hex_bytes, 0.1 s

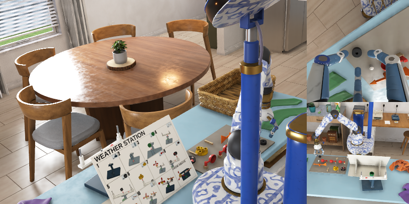R 431 988 1586, -1 100 -1, -95 0 31, 54, tips 0 -35 147, 31 18 146, -30 18 147. Base. Camera 1048, -4 43 90, 100 10 0

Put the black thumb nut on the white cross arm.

8098038058008008009DF800800800800800800800800800800800800
